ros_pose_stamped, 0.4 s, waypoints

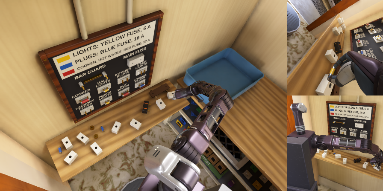R 306 -576 873, 36 -20 -91, 51 86 2, 14, tips 13 21 104, 13 59 105, 6 38 53, -8 34 48, -18 34 43. Base. Camera 95 136 1906, 31 -46 -83, -76 -65 8
pose: {position: {x: 0.3056, y: -0.5760, z: 0.8731}, orientation: {x: 0.259, y: 0.943, z: -0.048, w: 0.206}}
gripper: {position: 0.0144}
thumb: {thumb_x: 0.0131, thumb_y: 0.0215, thumb_z: 0.1041}
index: {index_x: 0.0131, index_y: 0.0592, index_z: 0.1051}
middle: {middle_x: 0.0057, middle_y: 0.0377, middle_z: 0.0532}
ring: {ring_x: -0.0085, ring_y: 0.0343, ring_z: 0.0483}
little: {little_x: -0.0180, little_y: 0.0341, little_z: 0.0434}
base: {forward: 0.0000, left: 0.0000, turn_left: 0.000}

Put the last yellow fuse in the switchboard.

pose: {position: {x: 0.3600, y: -0.5165, z: 0.9631}, orientation: {x: 0.203, y: 0.879, z: -0.058, w: 0.427}}
gripper: {position: 0.0009}
thumb: {thumb_x: 0.0179, thumb_y: 0.0584, thumb_z: 0.0852}
index: {index_x: 0.0200, index_y: 0.0218, index_z: 0.0851}
middle: {middle_x: 0.0056, middle_y: 0.0379, middle_z: 0.0527}
ring: {ring_x: -0.0086, ring_y: 0.0354, ring_z: 0.0472}
little: {little_x: -0.0178, little_y: 0.0343, little_z: 0.0432}
